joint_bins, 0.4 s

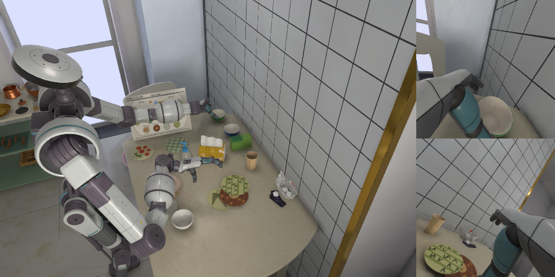R joints 37 36 -68 119 -40 -93 86, 608 -123 181, 61 -25 -75, 70 -28 66, 119, tips 21 -37 137, 30 153 138, 5 153 139. L joints 43 30 -24 62 -12 -58 125, 881 538 86, 69 0 -73, 0 -100 0, 119, tips 21 22 147, 30 -138 149, 6 -140 149. Torso joints 555. Base. Camera 229 -1295 1441, 24 73 -64, 94 -35 -4

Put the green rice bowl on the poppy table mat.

128 128 128 128 128 128 128 255 128 128 128 128 128 128 128 128 128 146 113 124 82 116 151 135 255 128 129 127 128 131 130 128 131 130 128 128 128 128
